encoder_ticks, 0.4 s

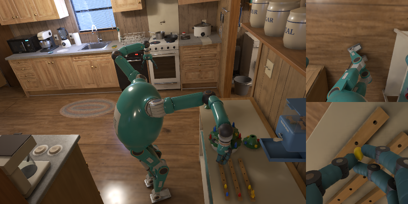R joints 111 34 109 102 85 85 51, 296 -608 72, 0 0 -100, 95 31 0, 0, tips 0 -8 145, 12 13 147, -12 2 143. L joints 76 146 -54 111 -52 93 -32, 237 524 270, 0 0 -100, 89 -46 0, 126, tips 0 75 145, 12 -74 147, -12 -74 147. Torso joints 436. Base. Camera -233 -1244 1000, 21 82 -53, 94 -32 -12
3315,2434,3288,3207,3016,3013,2625,0,0,-8,145,12,13,147,-12,2,143,2911,3705,1429,3312,1451,3105,1684,126,0,75,145,12,-74,147,-12,-74,147,436,0,0,2048

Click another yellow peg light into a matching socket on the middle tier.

3379,2366,3212,3168,2959,3084,2859,0,0,3,140,12,-3,140,-12,-3,142,2911,3705,1429,3312,1451,3105,1684,126,0,75,145,12,-74,147,-12,-74,147,436,0,0,2048
